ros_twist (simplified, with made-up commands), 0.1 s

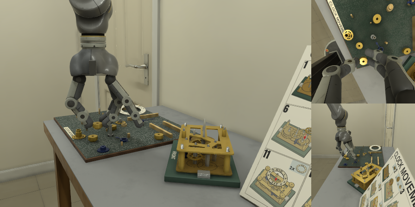R 428 188 80, 0 1 -100, 95 -32 0, 20, tips 0 -22 175, 30 13 176, 0 22 178, -30 103 173. Base. Camera 267 -438 267, 45 86 -22, 89 -46 1

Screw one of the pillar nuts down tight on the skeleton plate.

twist: {linear: {x: -0.005, y: -0.002, z: 0.012}, angular: {x: 0.00, y: 0.00, z: 0.00}}
gripper: {position: 0.006}
thumb: {thumb_x: 0.000, thumb_y: 0.000, thumb_z: 0.000}
index: {index_x: 0.000, index_y: 0.000, index_z: 0.000}
middle: {middle_x: 0.000, middle_y: 0.000, middle_z: 0.000}
ring: {ring_x: 0.000, ring_y: 0.000, ring_z: 0.000}
cmd_vel: {linear: {x: 0.000, y: 0.000}, angular: {z: 0.00}}
